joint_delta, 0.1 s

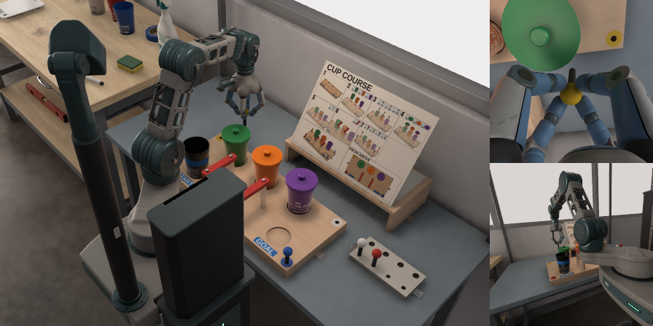R joints 44 35 21 91 1 68 -27, 257 -515 161, 0 0 -100, 62 -79 0, 22, tips 0 -21 156, 20 0 156, 0 20 156, -20 0 156. Torso joints 593. Base. Camera -794 437 1226, 55 -49 -68, -67 -74 0

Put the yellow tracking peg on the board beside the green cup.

R459481517496494486564485t500511495i482500490m500482490r518500490 B500500500
